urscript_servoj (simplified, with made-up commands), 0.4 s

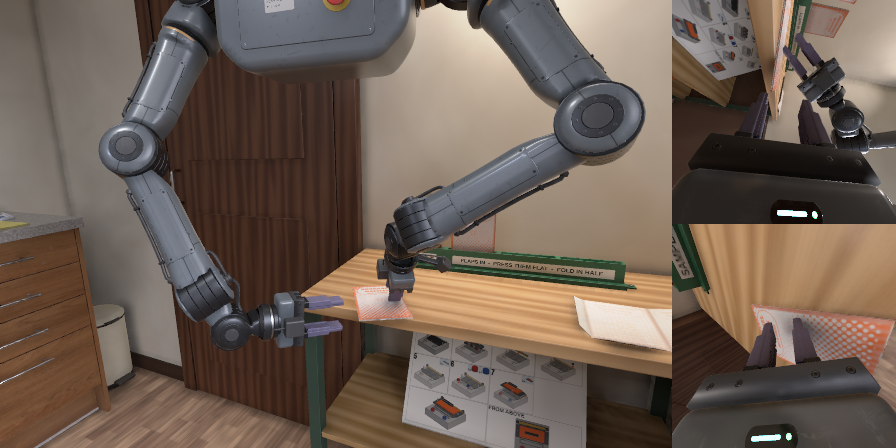R joints -26 35 -69 103 48 -23 -74, 142 -107 826, 61 20 -77, -73 -24 -64, 26. L joints -32 18 -64 60 23 58 -92, -9 -10 827, 60 -80 -8, 3 -7 100, 44. Torso joints 604. Base. Camera -692 -223 1164, 94 28 -21, 28 -96 -3
right: servoj([-0.4610, 0.6061, -1.2116, 1.8029, 0.8368, -0.3939, -1.2916])
right: rq_move(184)
left: servoj([-0.5521, 0.3218, -1.1225, 1.0405, 0.4007, 1.0154, -1.6016])
left: rq_move(137)
set_torso([0.604])
set_base([0.000, 0.000, 0.0000])

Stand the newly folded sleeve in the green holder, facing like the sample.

right: servoj([-0.4882, 0.5853, -1.2270, 1.7977, 0.8447, -0.4300, -1.3145])
right: rq_move(180)
left: servoj([-0.4937, 0.1490, -1.0255, 0.7021, 0.3267, 1.2700, -1.6024])
